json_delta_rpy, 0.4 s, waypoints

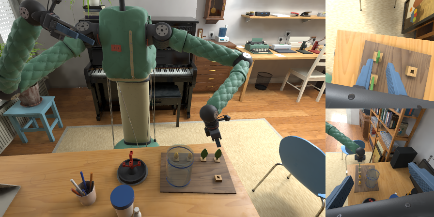R 608 -57 686, 26 89 -37, 91 -11 39, 110. L 602 551 150, 1 38 -92, 100 -3 0, 27. Camera 1322 226 840, -84 2 -55, 2 100 2

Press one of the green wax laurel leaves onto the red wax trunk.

{"right": {"position": {"x": -0.1, "y": 0.0, "z": 0.1}, "rotation": {"roll": 0.1, "pitch": -0.1, "yaw": 0.0}}, "left": {"position": {"x": 0.4, "y": 4.5, "z": -9.6}}}
